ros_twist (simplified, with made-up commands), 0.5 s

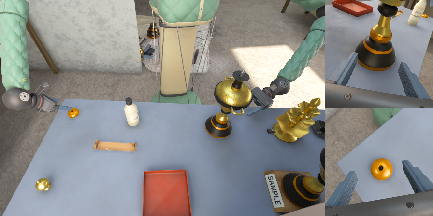R 508 -707 102, -47 38 -79, 63 77 0, 81. L 634 196 96, 29 -90 -31, -95 -31 0, 73. Base. Camera 1137 -276 792, -62 7 -78, 12 99 0

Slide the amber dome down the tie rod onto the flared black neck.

right_twist: {linear: {x: -0.021, y: 0.013, z: -0.094}, angular: {x: 0.00, y: 0.00, z: 0.00}}
right_gripper: {position: 0.081}
left_twist: {linear: {x: 0.000, y: 0.000, z: 0.000}, angular: {x: 0.00, y: 0.00, z: 0.00}}
left_gripper: {position: 0.073}
cmd_vel: {linear: {x: 0.000, y: 0.000}, angular: {z: 0.000}}
